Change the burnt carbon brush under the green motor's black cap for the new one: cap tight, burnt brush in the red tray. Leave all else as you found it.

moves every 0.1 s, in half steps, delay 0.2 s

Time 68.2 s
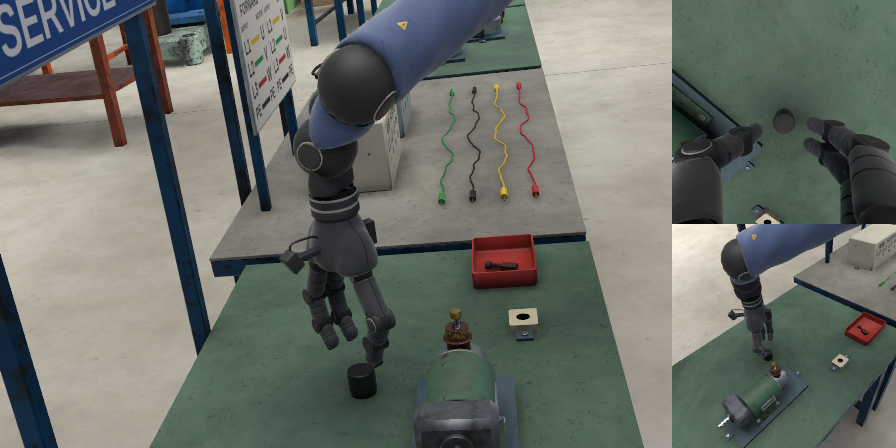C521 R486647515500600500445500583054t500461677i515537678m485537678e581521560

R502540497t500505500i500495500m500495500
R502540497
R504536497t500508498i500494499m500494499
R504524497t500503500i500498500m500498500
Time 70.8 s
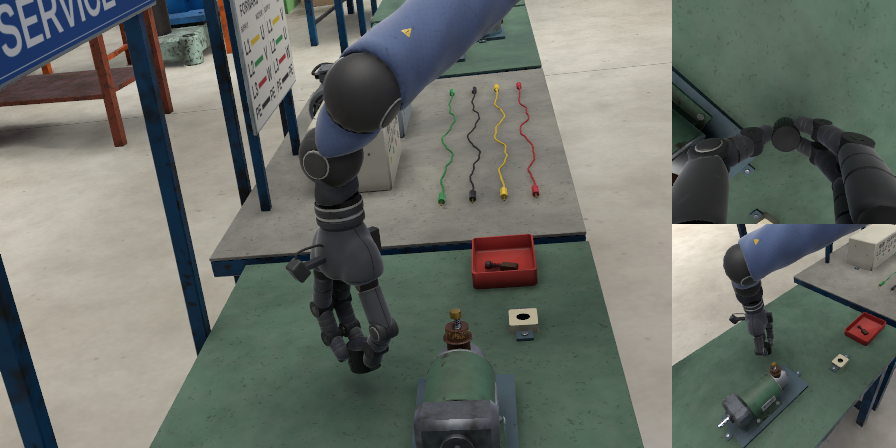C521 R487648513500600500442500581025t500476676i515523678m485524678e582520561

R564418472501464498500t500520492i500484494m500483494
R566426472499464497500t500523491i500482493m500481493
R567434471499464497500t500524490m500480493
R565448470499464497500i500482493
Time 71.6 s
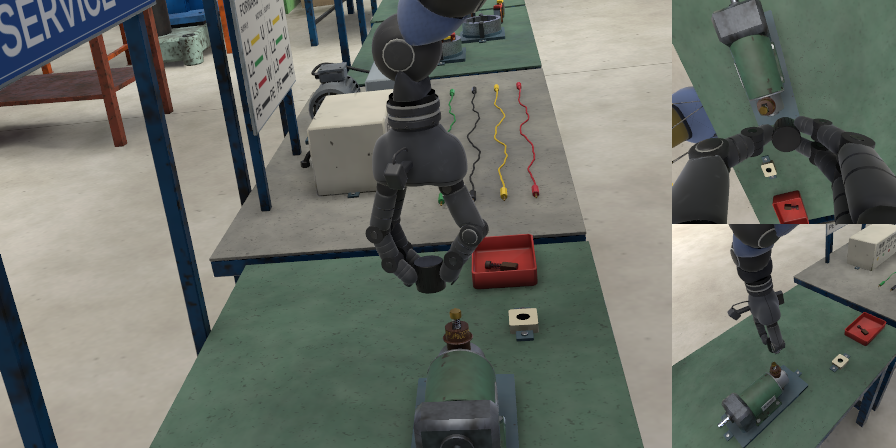C521 R513618503499600500410499544025t500476676i515522677m485524678e600490564

R514520496500494500500
R505514498t500521492i500483494m500482494
Rt500516494i500488496m500486495
hold
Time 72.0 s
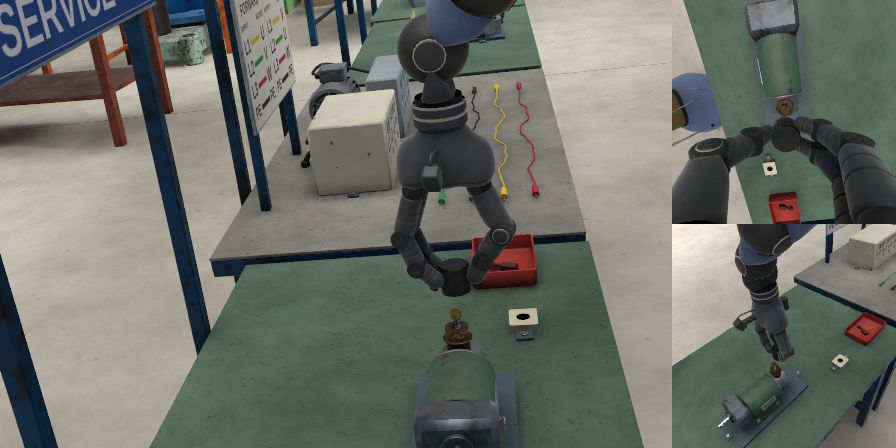C521 R519620500500600500406500533025t500476676i515522677m485524678e604484559

hold
hold
R502498497
hold
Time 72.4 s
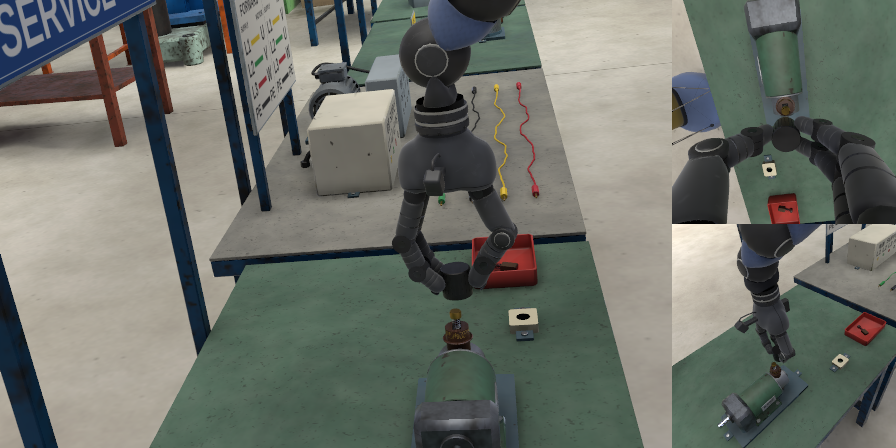C521 R519621500500600500406500533025t500476676i515522677m485524678e603484559

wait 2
R498504487500496500500e492506482
R495512476500494500500e489506466
R493518471500494500500e485510464
R496520475500494500500e484514471
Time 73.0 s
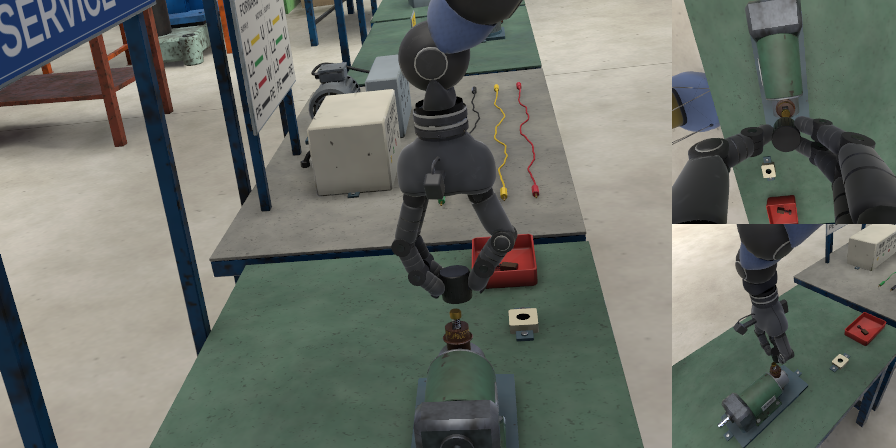C521 R519622498500600500405500531025t500476676i515522677m485524678e603484558

R499518486500496500500
R499514493
R502512497
R502512497
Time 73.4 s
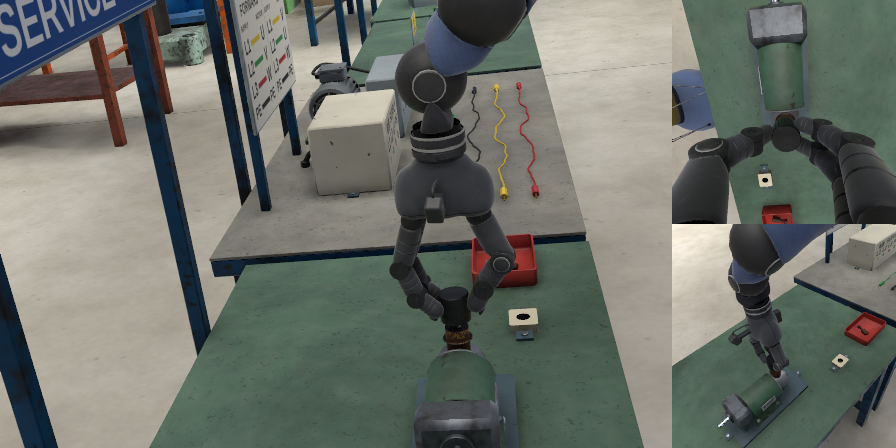C521 R518626494500600500404500528025t500476676i515522677m485524678e601485552

R502510497
R501510498
hold
Rt500518494i500487496m500485496
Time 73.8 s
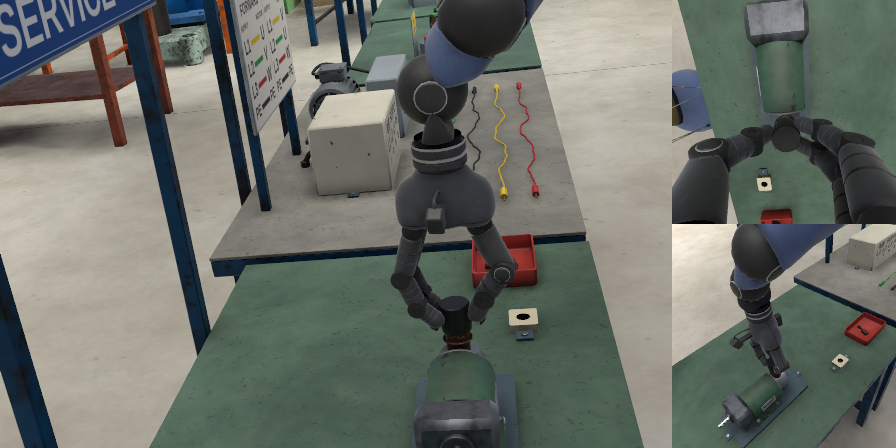C521 R518630494500600500404500528025t500476676i515522677m485524677e600487552

R502502497t500520493i500485495m500483495
Rt500523491i500483494m500481494
R502502497500502500500t500524490i500482494m500480493
R502502497500522500500
R500502496500548500500
R500502496500574500500
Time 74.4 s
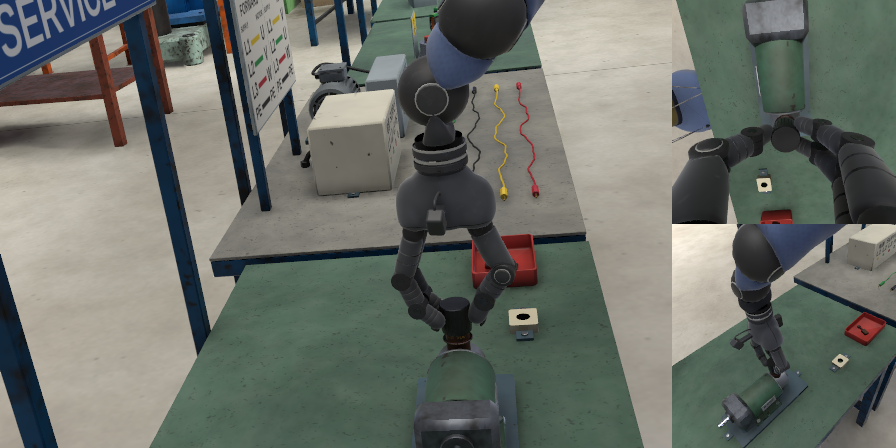C521 R518630494500600500404500529025t500476676i515522677m485523677e599487552

R501502494500592500500
R499502493500602500500e465564551
R500502496500604500500
R500502496500602500500
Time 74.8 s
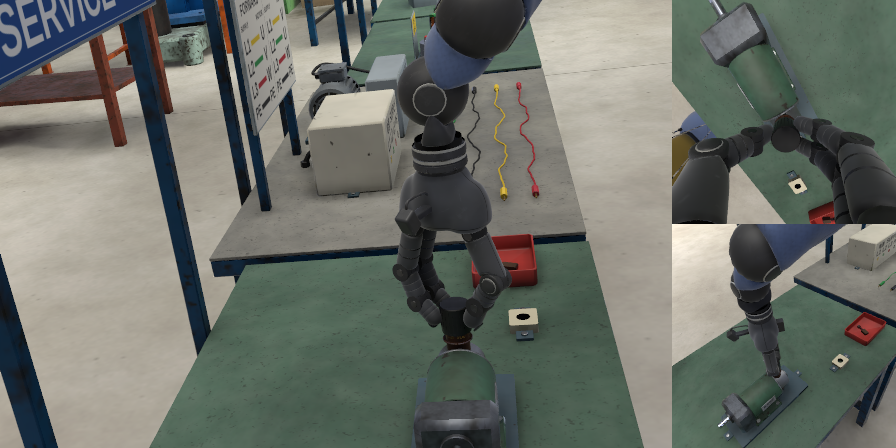C521 R517630494500600500431500573024t500476676i515522677m485524677e597493558

R498502495500604500500
R500502496500604500500
R500502496500602500500
R500502496500594500500
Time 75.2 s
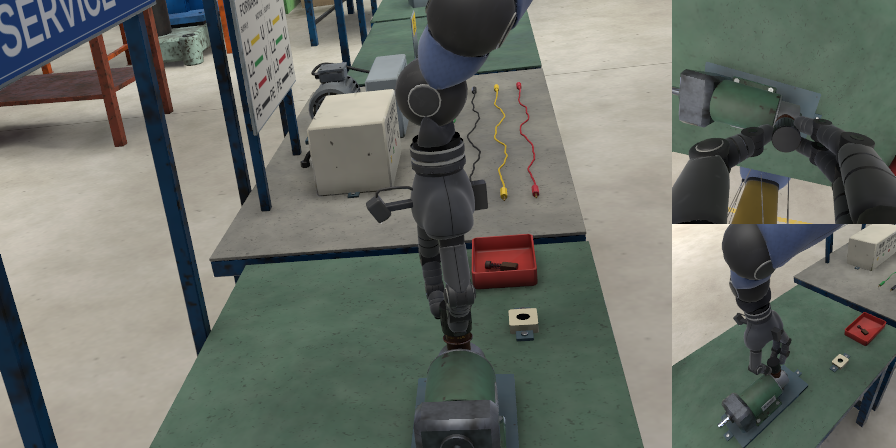C521 R517630494500600500503500600024t500477676i515522678m485524677e591504567

R500502496500586500500e489526508
R500502496500588500500
R500502496500594500500e487530511
R502502497500598500500
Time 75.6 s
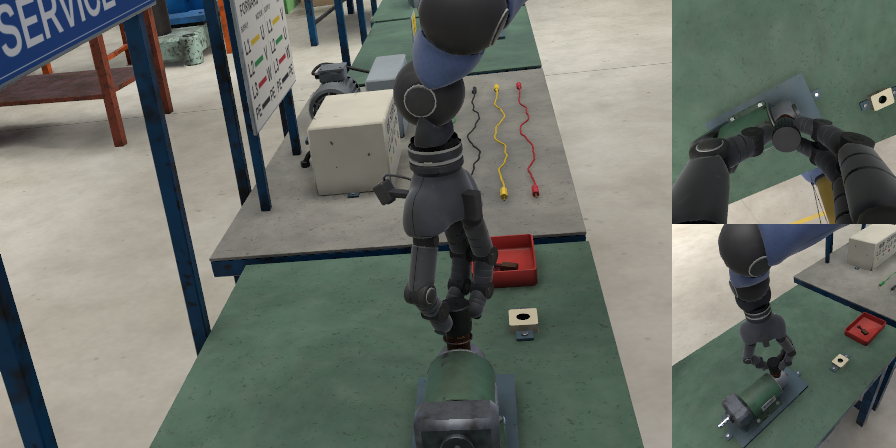C521 R516630495500600500568500573024t500477676i515522678m485524677e589510571

R502502497500598500500
R502502497500598500500
R502502497502598501500e489536512
R502502497502598501500
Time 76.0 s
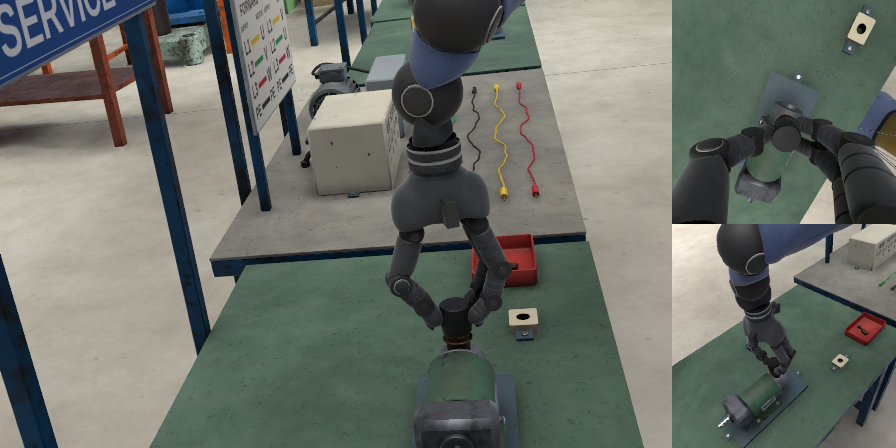C521 R516630495501600500600499509024t500477676i515522678m485524677e586517574

R502502497500598500500
R503502495499598502500e490534510
R503502495502600501500
R503502495502598501500
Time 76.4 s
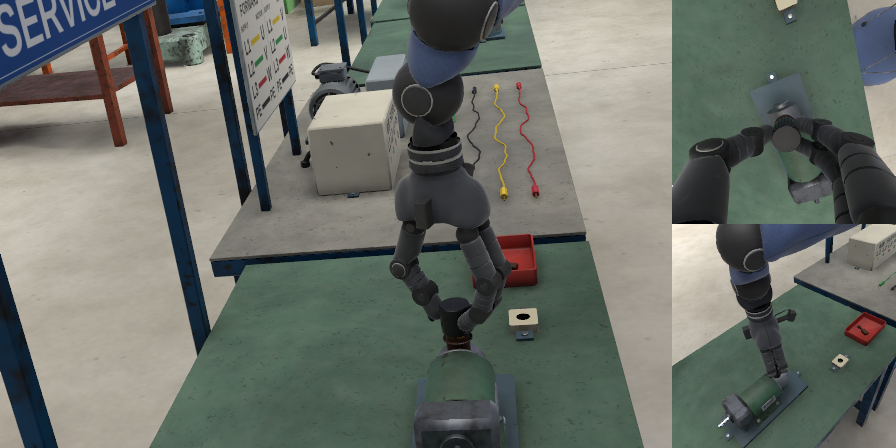C521 R517630496501600500579499439024t500476676i515522678m485524677e584524578

R501502494500592500500
R500502496500590500500e495514502
R502502497502588501500
R501502494502586501500e498498495
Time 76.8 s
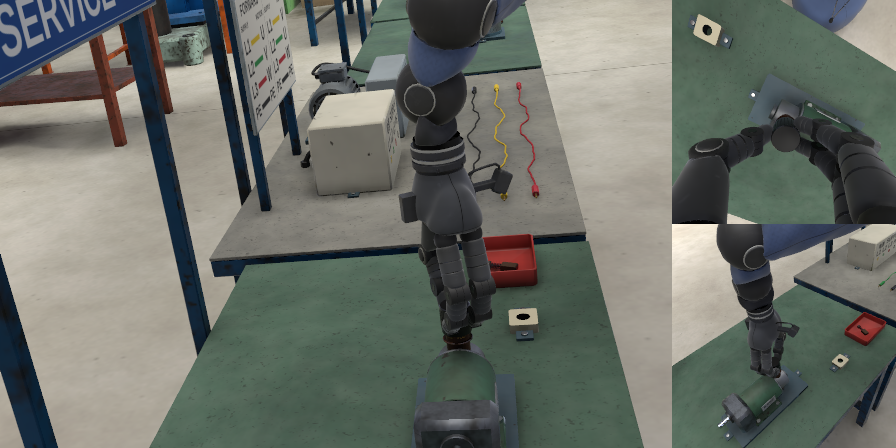C521 R517630496500600500519500402024t500476676i515522678m485523677e583530580

R500502496500586500500e502488492
R503502495500590500500
R503500495500592500500e495518502
R500502496500590500500e498496495
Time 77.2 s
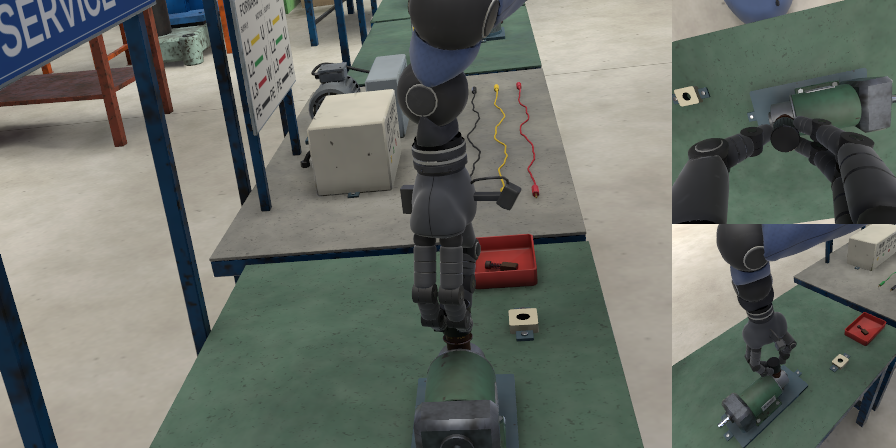C521 R518630495500600500454500411024t500475676i515521677m485523677e583528579

R503502495500588500500e498496495
R503502495500588500500
R501502494500592500500
R501502494500586500500e493516496
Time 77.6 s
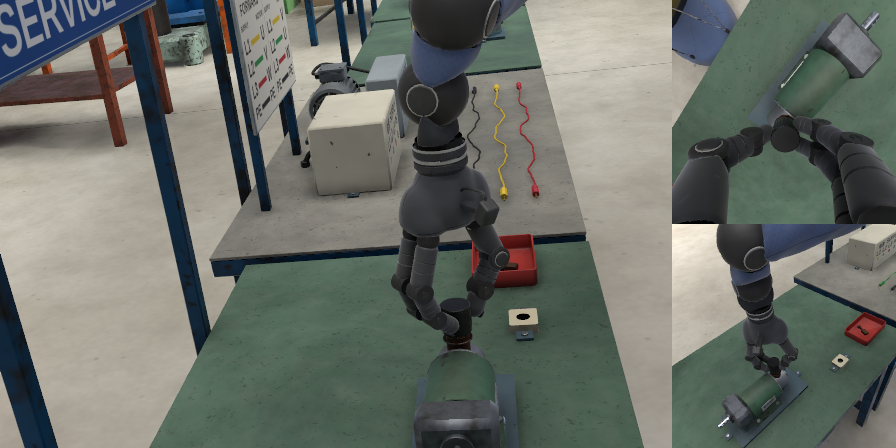C521 R518630495500600500408500460024t500476676i515521677m485523677e583528579

R503502495500572500500
R502500497501550498500
R502500497501524498500e492522498
hold
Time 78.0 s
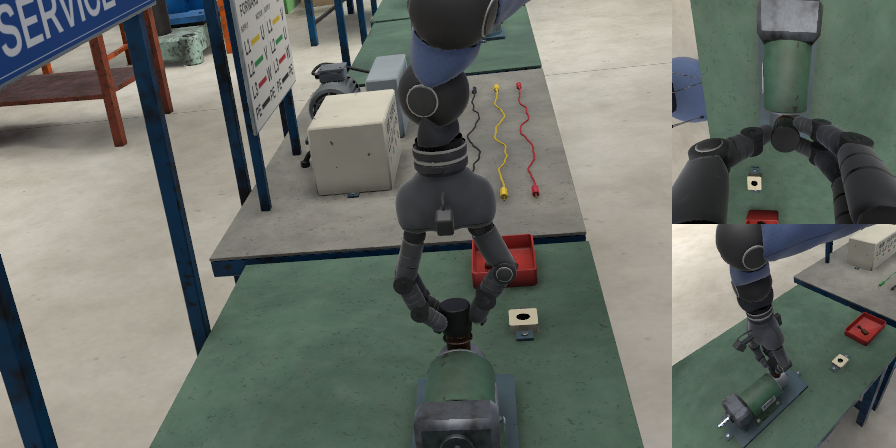C521 R518630494500600500402500522024t500476676i515521677m485523677e583531580

hold
R502500497500498500500t500519493i500486495m500484495
Rt500507497i500495498m500494498e501490494
R503498495500496500500t500499500i500501500m500501500e504480493
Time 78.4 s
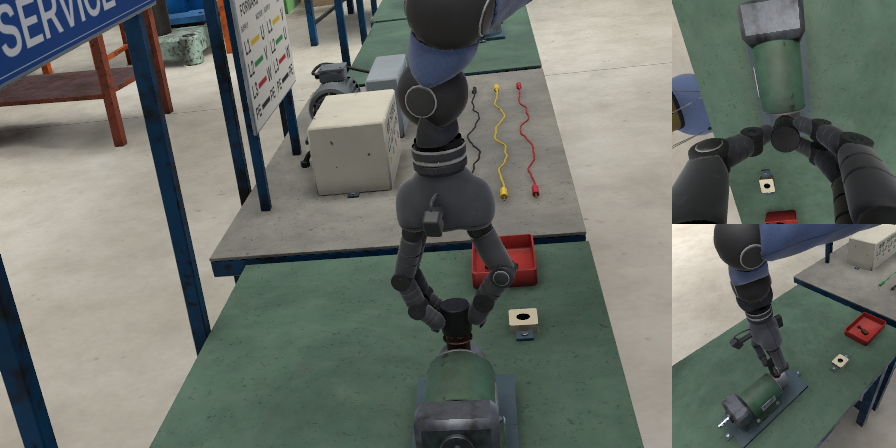C521 R517630494500600500405500532024t500476676i515521677m485523677e582533580

R503498495500488500500t500498500i500502500m500502500e503486495
R504496497500470500500t500497500i500503500m500503500e500502500
R503498499500452500500t500496500i500503500m500503500
R503498499498430499500t500495500i500507500m500505500
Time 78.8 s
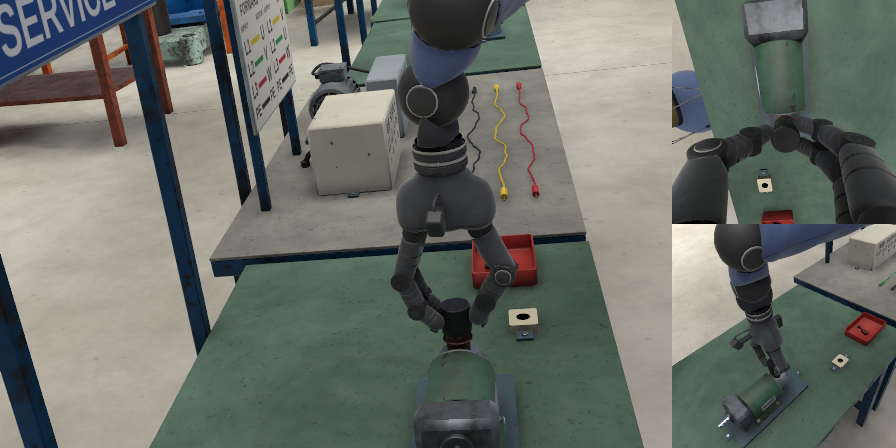C521 R517630494500600500404500528028t500474676i515523678m485525678e583529579

R503496499498414499500e505482496
R502498501500408500500
R502496501500408500500m500501500
R502496501500406500500e506476490
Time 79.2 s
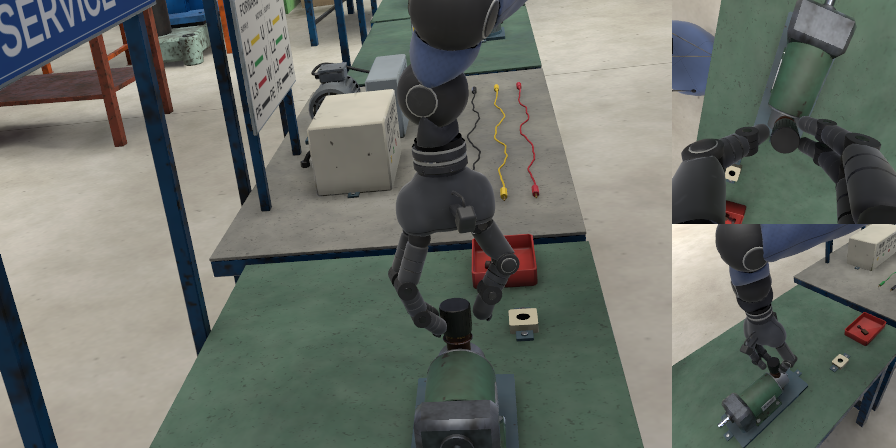C521 R518630494500600500403500477039t500469676i515529678m485530678e584527579

R500498500500404500500
R500498500500402500500e507474488
R500498500500402500500
R499496497500402500500e507474483
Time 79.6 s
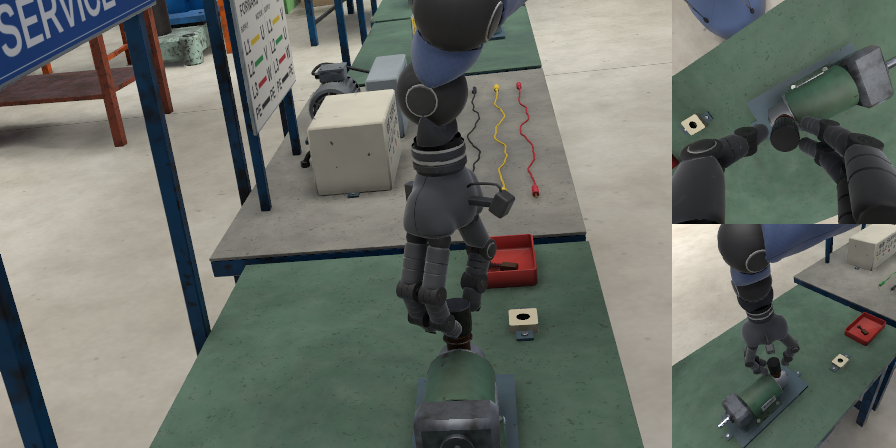C521 R517630495500600500443500418041t500468676i515531678m485531678e585521577

R499496497498402499500
R498496499500402500500e509472484
R498498499499404502500
R500498496500402500500e510472478
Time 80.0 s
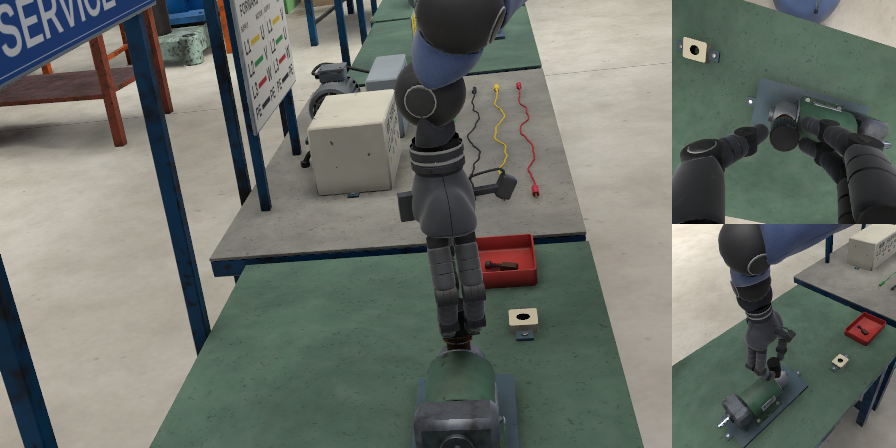C521 R517630495501600500515500401041t500468676i515531678m485531678e587515574

R500496496500402500500
R500496496500402500500e510470474
R500496496498400499500
R500498496498398499500e511468472
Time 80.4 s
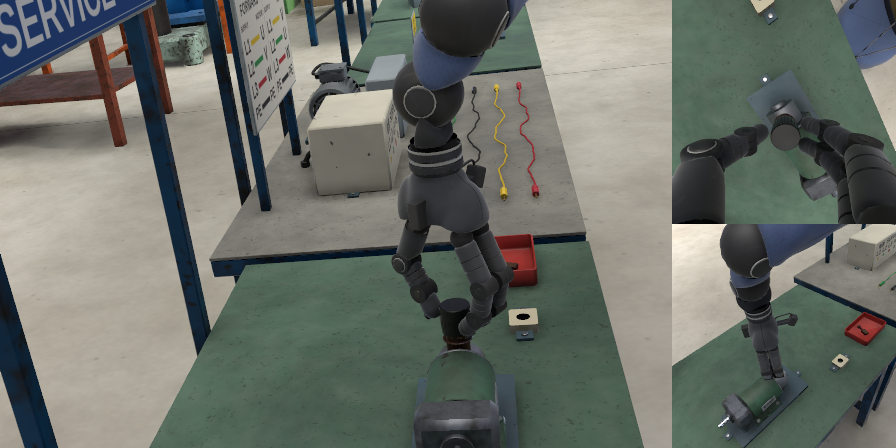C521 R516630495500600500579500438041t500468676i515531678m485531678e590507569

R502498497499398502500
R502498497499398502500
R503498495500398500500e512472466
R502496497500398500500
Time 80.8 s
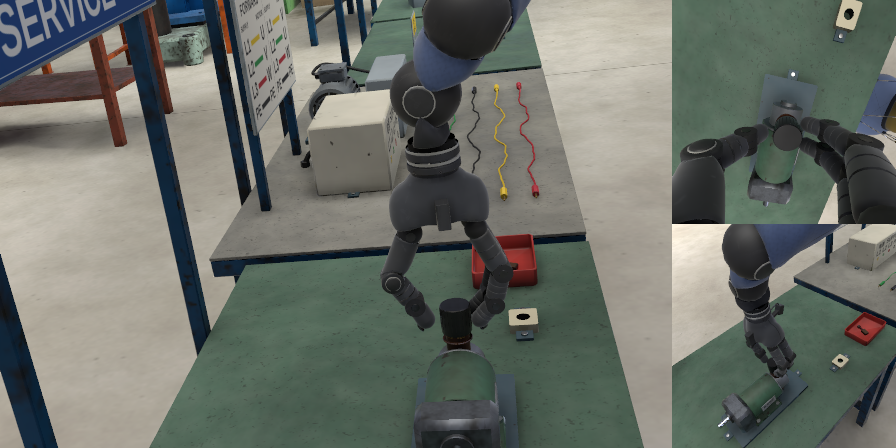C521 R516630495500600500599500512041t500468676i515531678m485531678e593499563

R503496495498398499500e516470463
R504496497497398501500
R504498497499398502500
R504496497500398500500
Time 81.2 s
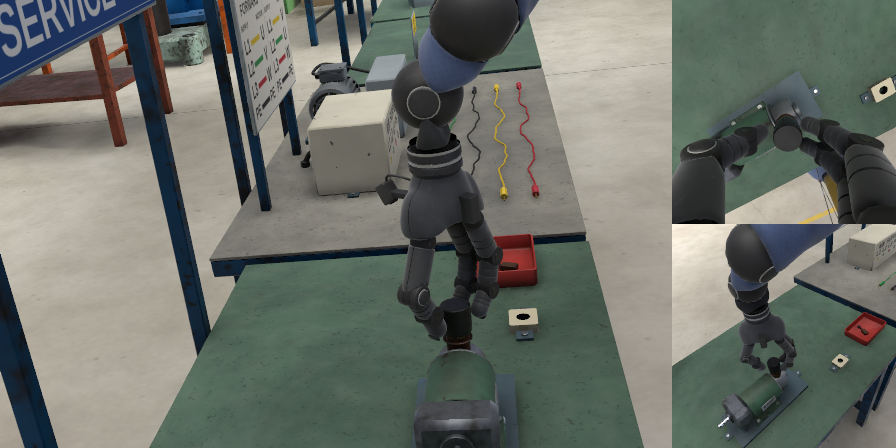C521 R516630494501600500561499579041t500468676i515531678m485531678e597491555

R504498497500398500500e515476453
R504496497498400499500
R505496498498402499500e507488474
R504498500499406502500e499498493
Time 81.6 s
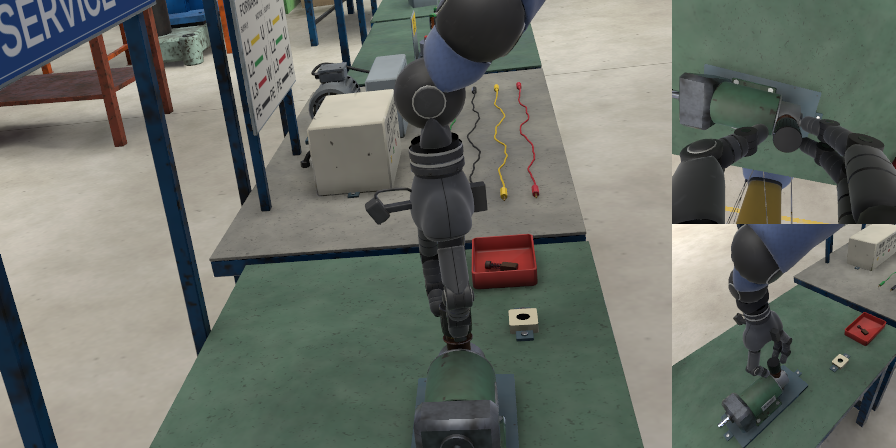C521 R517630494500600500487500599041t500468676i515531678m485531678e601484545

R503500502499408502500e496506503
R503498499500408500500e495508502
R503496499500418500500e493508501
R503496499500434500500e494506499
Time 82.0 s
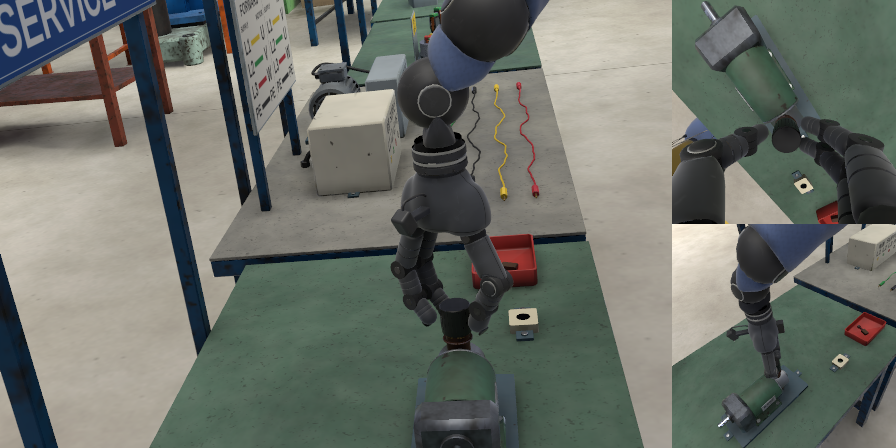C521 R517630494500600500423500564041t500468676i515531678m485531678e603482542

R503498499500460500500
hold
R502496497
hold
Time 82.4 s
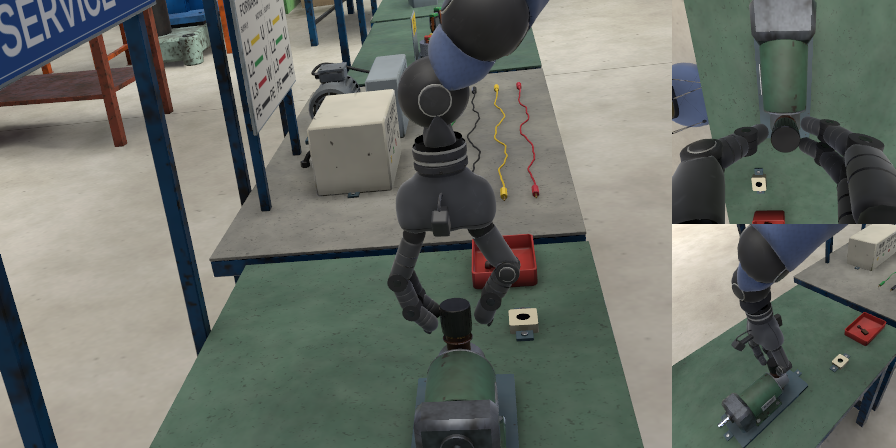C521 R518630494500600500402500520041t500468676i515531678m485531678e604481542

Ri500499500m500499500
Rt500504500i500496500m500496500
hold
Ri500496500m500496500
Rt500504500i500496500m500496500
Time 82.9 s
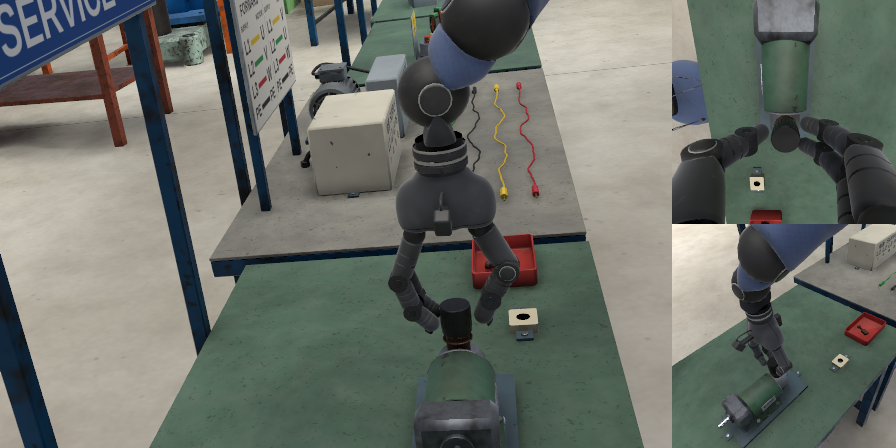C521 R518630494500600500402500519037t500470676i515529678m485529678e604481542

Ri500496500m500496500
Rt500504500i500496500m500496500
Rt500499500i500496500m500501500
Ri500496500
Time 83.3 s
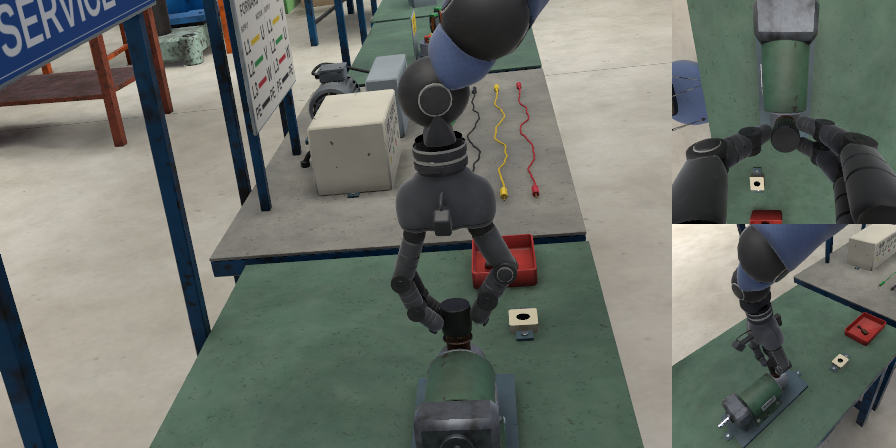C521 R518630494500600500402500519030t500473676i515525678m485526678e604481542

Rt500506499i500496499m500495499
Rt500515495i500490496m500488496
Rm500488497
hold
R501498498500516500500t500515495i500489497m500488497
R501498498500540500500t500517494i500487496m500486496
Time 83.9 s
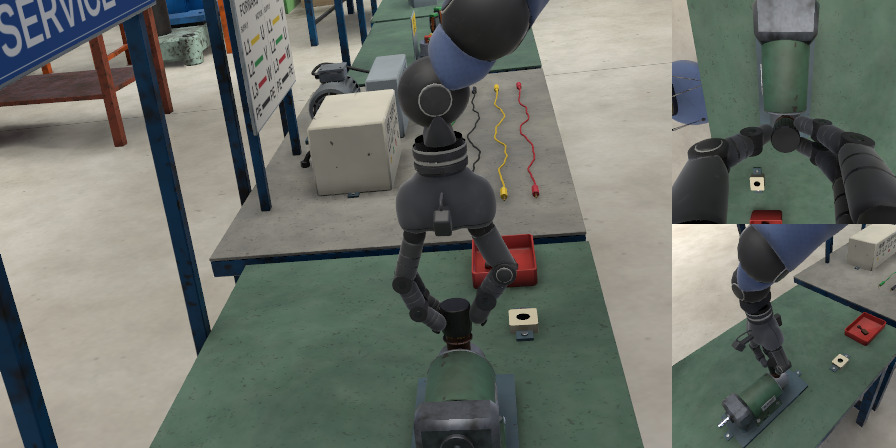C521 R518630494500600500402500519026t500475676i515522677m485525678e604481542

R500498496500566500500e477532537
R500498496500590500500t500519493i500486495m500484495e469544551
R500498496500600500500t500521491i500484494m500482494
R500498496501604498500t500524490i500482493m500480493
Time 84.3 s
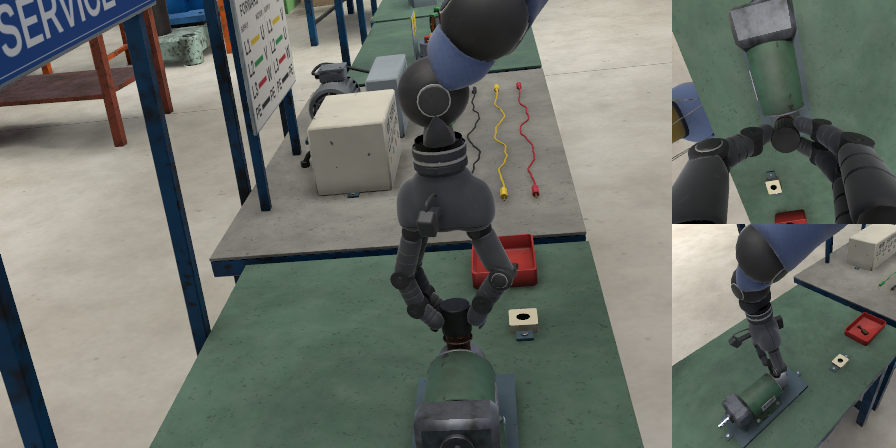C521 R517630494500600500412500547025t500476676i515522677m485525678e601484547

R500496496501604498500
R500498496502604501500
R502498497502602501500m500479493
R502496497500602500500
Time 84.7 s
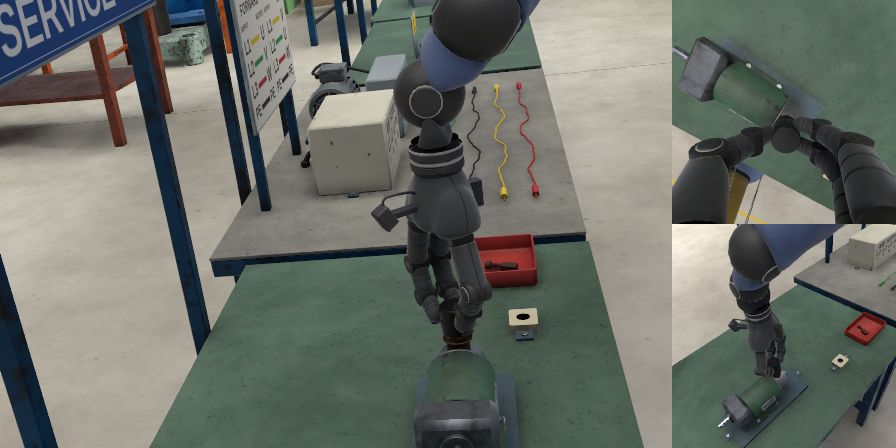C521 R517630494500600500471500596024t500476676i515522677m485525678e596492557

R500498496500604500500
R502498497500604500500e480540523
R502496497500602500500
R503498495500600500500
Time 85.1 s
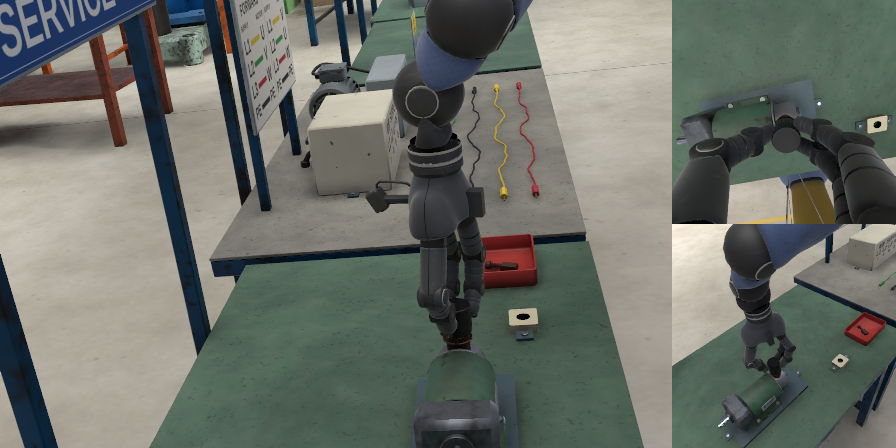C521 R516630495500600500548500588024t500477676i515522677m485525678e592501565

R503498495500598500500
R503498495500598500500e483538514
R501498494502598501500
R501498494502598501500
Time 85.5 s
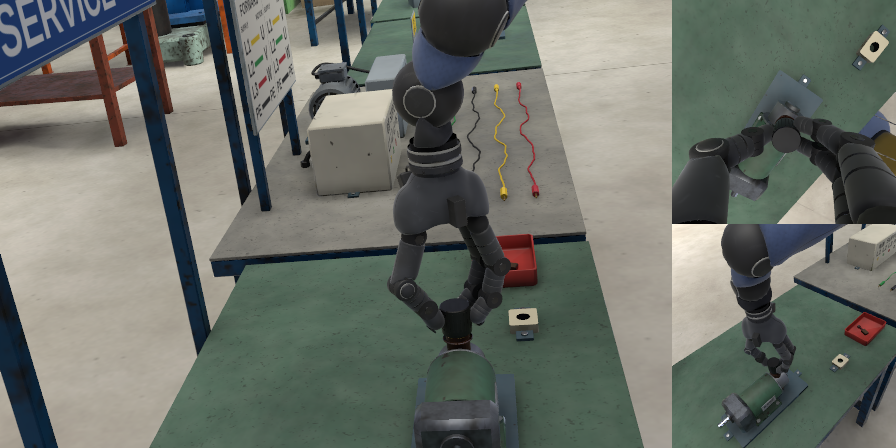C521 R516630495500600500596500528024t500477676i515522677m485525678e589509571

R501496494500598500500
R501498494500598500500e487536511
R501498494500598500500
R501496494500596500500
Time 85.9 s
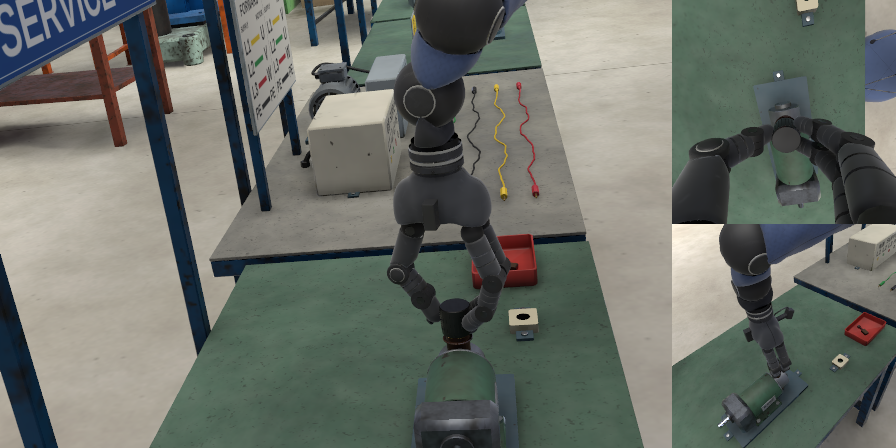C521 R517630496500600500589500455024t500477676i515522677m485525678e587517575

R501498494502596501500e489532508
R501498494502594501500
R499496493502594501500e491526504
R501498494500594500500
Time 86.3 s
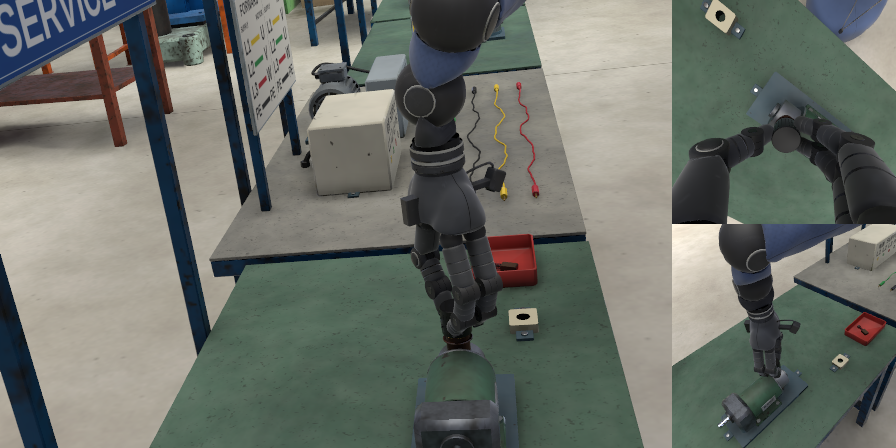C521 R517630496500600500534500406024t500476676i515522677m485525678e585523578

R501498494500594500500
R500496496502590501500e495520502
R500498496502584501500e497504496
R500498496500582500500e499494493
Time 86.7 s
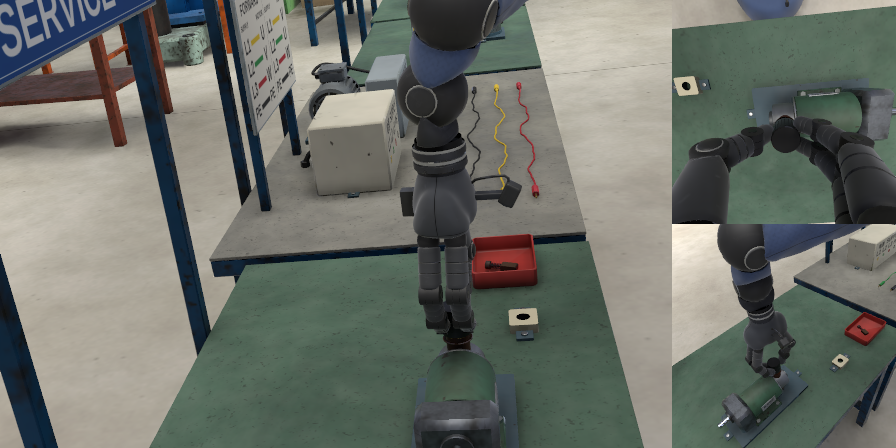C521 R518630495500600500463500407024t500476676i515521677m485524678e583529580

R500498496500582500500e502486492
R500498496502584501500
R500496496502586501500e494518499
R500498496500590500500
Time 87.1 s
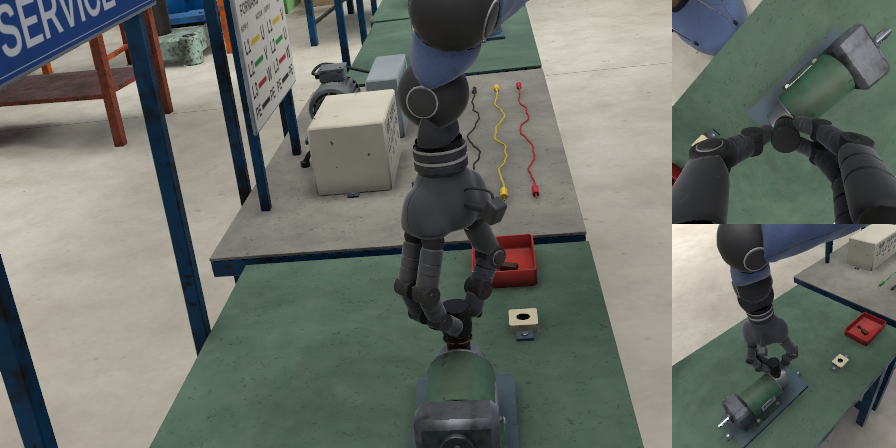C521 R518630495500600500415500448024t500476676i515521677m485524678e583528579

R500498496500584500500e497510498
R500496496500568500500
R502496497500544500500e494522503
R501496498500520500500
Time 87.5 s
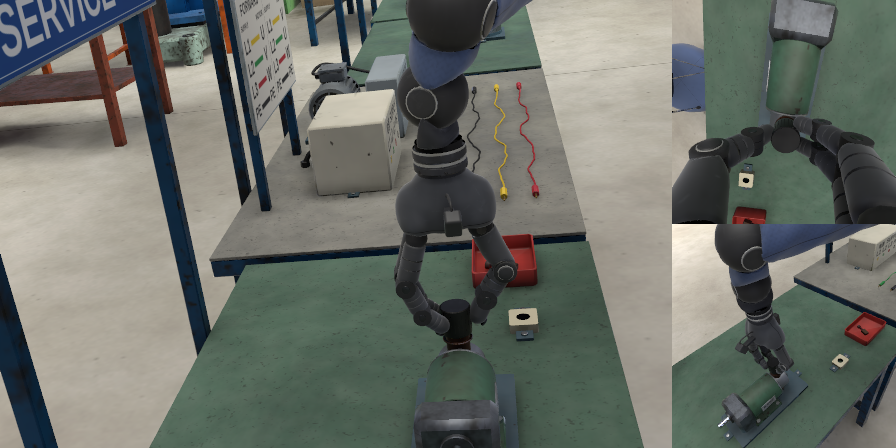C521 R518630494500600500401500512024t500476676i515521677m485524678e583530579

Rt500521491i500485495m500481493
Rt500518493i500488496m500484494
Rt500520492i500486495m500482493
Rt500510496i500493497m500491497
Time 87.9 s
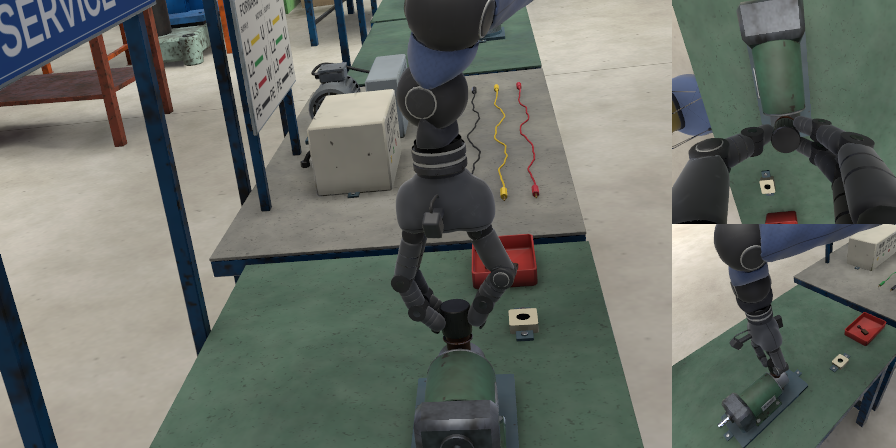C521 R517630494500600500405500532024t500476676i515521677m485524678e582533580

R504498497500498500500t500501500i500499500m500499500e500494496
R504498497500496500500t500499500i500501500m500501500e502486492
R502498497500494500500t500498500i500502500m500502500e502484492
R501498498500482500500t500496500i500503500m500503500e499498497
R503498499500462500500t500494500i500507500m500505500
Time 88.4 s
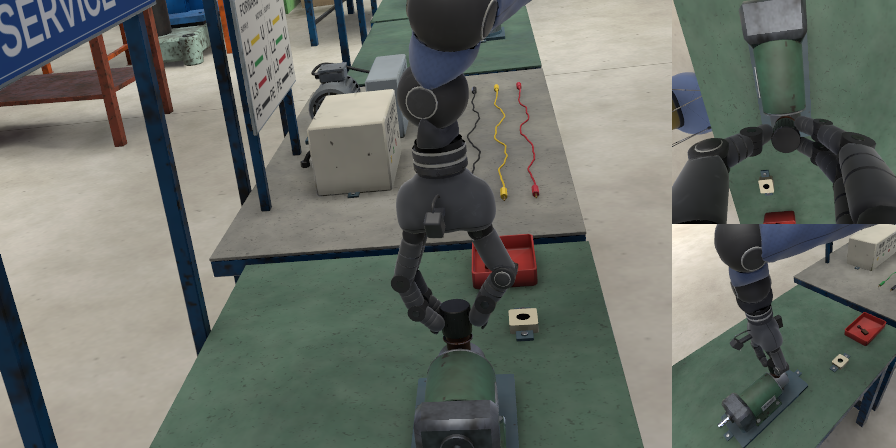C521 R518630494500600500405500530028t500474676i515523678m485526678e583531579

R503498499500440500500i500507500m500505500
R503496499500420500500i500505500m500503500
R503498499500410500500m500501500
R502498501500408500500e507478492
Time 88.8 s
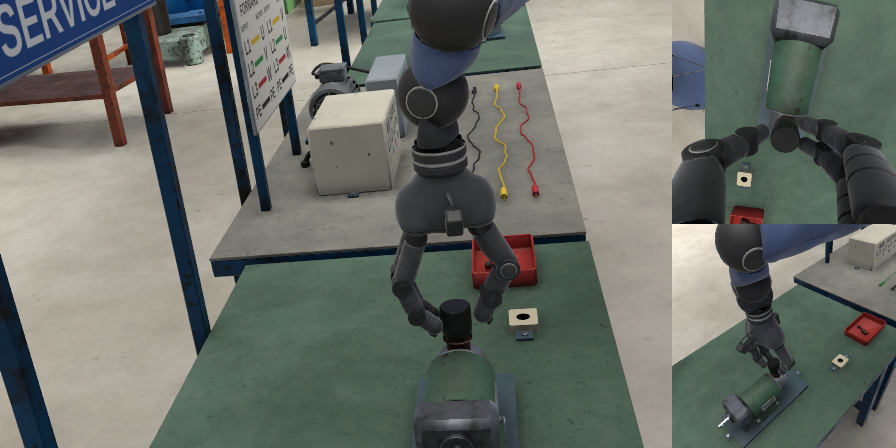C521 R518630494500600500400500495040t500468676i515530678m485531678e583529579

R500496500500406500500
R501496498500404500500
R500498500500402500500e506476490
R500496500498404499500
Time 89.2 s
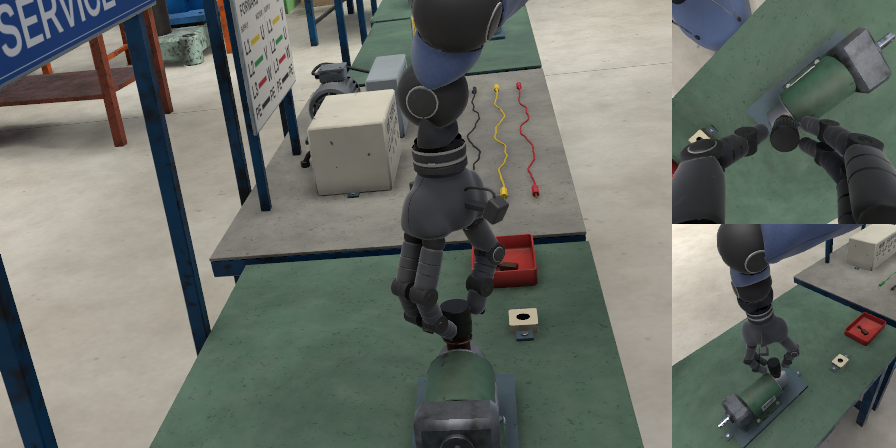C521 R518630495500600500429500430041t500468676i515531678m485532678e585523578

R501496498498402499500e508472486
R498498499500402500500
R498496499500402500500
R498496499500402500500e508472482
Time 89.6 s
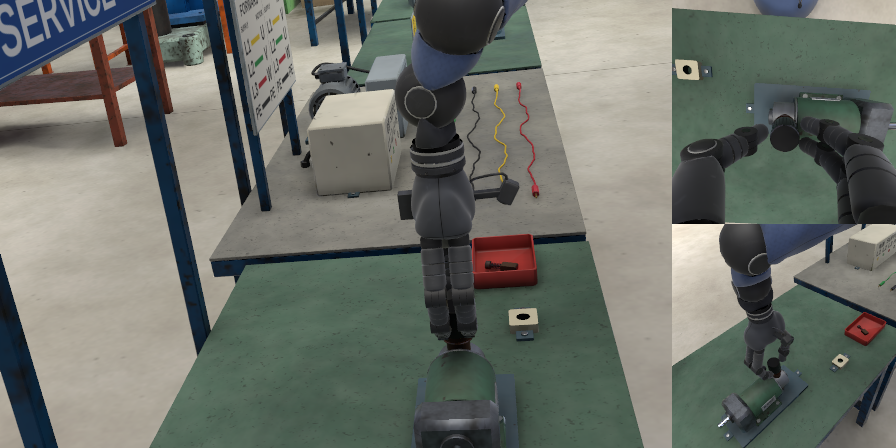C521 R517630495501600500496500400041t500468676i515531678m485532678e587517575

R499498497499402502500
R500498496499404502500e510470478
R500498496500404500500
R500496496500400500500
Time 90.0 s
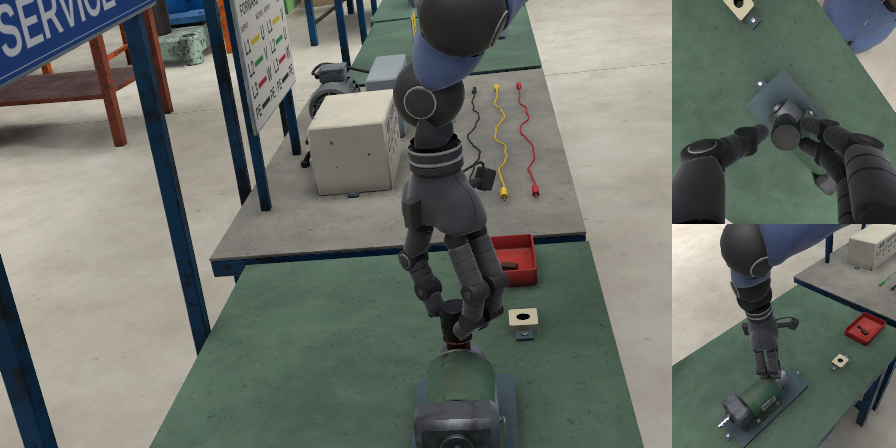C521 R516631495500600500566500425041t500468676i515531678m485532678e589510571

R500496496498398499500e511470472
R502496497498398499500
R502496497499398502500
R503498495499398502500e512468466
